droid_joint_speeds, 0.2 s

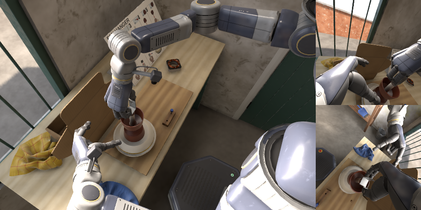R joints -3 79 -78 62 83 -80 -28, 479 98 303, 0 -34 -94, -2 94 -34, 30, tips 15 24 124, 24 68 125, 6 69 125, -10 41 57, -21 40 52. L joints 74 31 -58 92 80 -72 9, 499 226 303, 1 -82 -57, -100 -1 0, 96, tips 15 12 123, 24 -105 124, 6 -106 126, -10 -40 66, -22 -39 60. Torso joints 705. Base. Camera 229 390 910, 24 -48 -84, -87 -48 3

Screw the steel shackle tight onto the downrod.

[0.14, 0.01, -0.14, 0.36, -0.51, 0.16, 2.21, 0.85, 0.000, 0.000, 0.000, 0.000, 0.000, 0.000, 0.000, 0.000, 0.000, 0.000, 0.000, 0.000, 0.000, 0.000, 0.000, 0.00, 0.00, 0.00, 0.00, 0.00, 0.00, 0.00, 0.00, 0.000, 0.000, 0.000, 0.000, 0.000, 0.000, 0.000, 0.000, 0.000, 0.000, 0.000, 0.000, 0.000, 0.000, 0.000, 0.001, 0.000, 0.000, 0.00]
